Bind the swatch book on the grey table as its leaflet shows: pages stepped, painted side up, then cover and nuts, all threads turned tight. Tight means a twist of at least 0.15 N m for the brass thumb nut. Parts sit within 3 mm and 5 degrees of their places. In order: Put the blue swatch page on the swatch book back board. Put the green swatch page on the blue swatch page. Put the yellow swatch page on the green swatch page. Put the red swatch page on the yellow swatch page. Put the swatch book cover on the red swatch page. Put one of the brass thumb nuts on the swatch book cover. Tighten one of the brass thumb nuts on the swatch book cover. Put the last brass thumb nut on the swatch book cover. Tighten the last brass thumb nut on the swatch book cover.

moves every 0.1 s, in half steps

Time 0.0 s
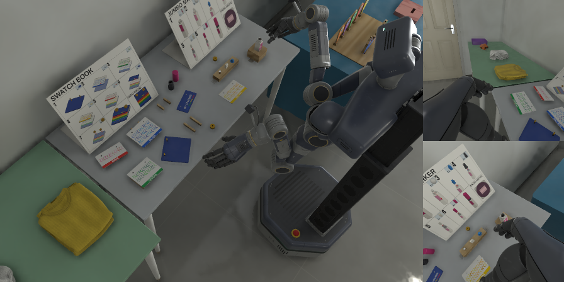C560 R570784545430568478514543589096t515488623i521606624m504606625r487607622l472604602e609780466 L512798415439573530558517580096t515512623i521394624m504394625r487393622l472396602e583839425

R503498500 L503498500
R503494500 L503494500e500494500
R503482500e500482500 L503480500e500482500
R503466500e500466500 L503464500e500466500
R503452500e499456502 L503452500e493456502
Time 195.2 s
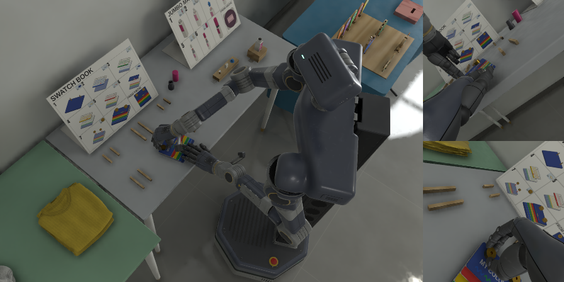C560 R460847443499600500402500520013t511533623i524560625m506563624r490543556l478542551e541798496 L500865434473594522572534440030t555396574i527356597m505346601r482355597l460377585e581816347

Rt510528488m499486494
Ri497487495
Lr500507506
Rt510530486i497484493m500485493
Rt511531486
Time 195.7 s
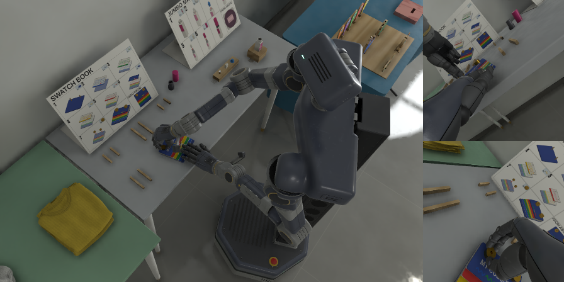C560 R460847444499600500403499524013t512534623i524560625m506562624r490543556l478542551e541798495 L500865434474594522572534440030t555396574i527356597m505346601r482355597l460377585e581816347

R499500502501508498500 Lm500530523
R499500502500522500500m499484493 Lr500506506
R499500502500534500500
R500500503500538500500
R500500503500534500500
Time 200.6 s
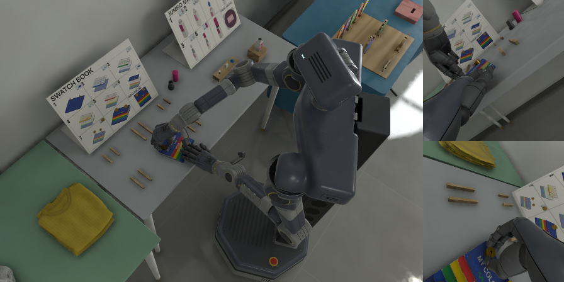C560 R460847444500600500401500485014t515534624i524563625m506562625r491540559l479540553e543794502 L500865434473594522572534440030t555396574i527356597m504346601r482355597l460377585e581816347

Rt504529488i498484495
Rt504529487i497484494m499485493r499501498l500501499
Rt504530486l500501499 Lr500505505
Rr500501499
Rt504531486r500502499
R500500500500510500500t505532485i497484494m500484493 Lr501505506
R500500500500534500500e494510481
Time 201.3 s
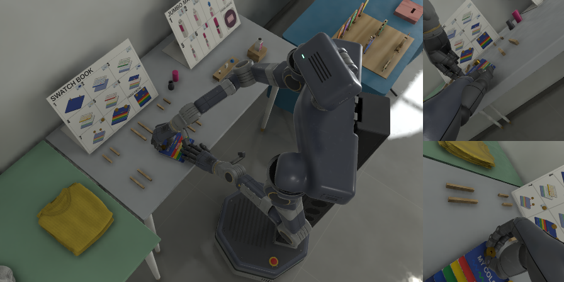C560 R460847444500600500401500488013t514534624i525561625m505562625r490543556l478541551e543795502 L500865434473594522572534440030t555396574i527356597m504346601r482355597l460377585e581816347

R499500502500554500500
R499500502500560500500t506531486 Lr501504505
R499500502500562500500t509530486i496486494
R500500503500562500500t510529487m500484492e473504455 Lr500505506
R499500504500552500500t513528488
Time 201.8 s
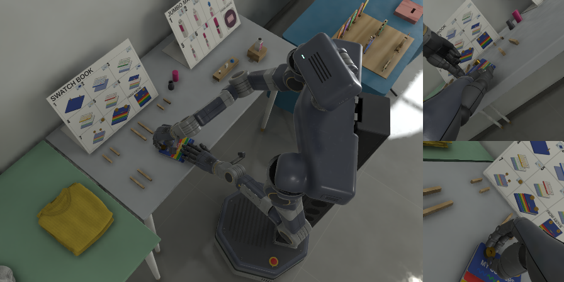C560 R460847444499600500409499541011t509535623i525562625m506561625r490543556l478541551e539799491 L500865434473594522572534440030t555396574i527356597m505346601r483355598l460377585e581816347

R499500502500528500500t513527488m500487493 Lr500505505
Rt514527489 Lr500506505
Lr500505504
Rt515527488i496484494m499487494
R500500500 Lr500504503
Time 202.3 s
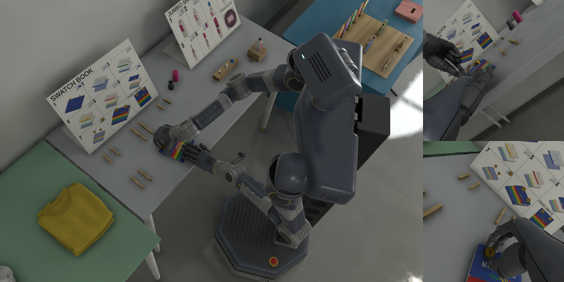C560 R460847444499600500414499551011t509535623i525562625m506561624r490543556l478541551e537799488 L500865434473594521572534440030t555396574i527356597m504347602r482356598l460377585e581816347

Rt514524490i497486495m499489495 Lr500504503
Rt506510497i499494498m500496498 Lr500504502
Rt499500500i501500500m501501500 Lr500503501
Rt499498500i500502500m501502500 Lm501529522r500503501
Rt500497500i499503500m501503500 Lr500504502
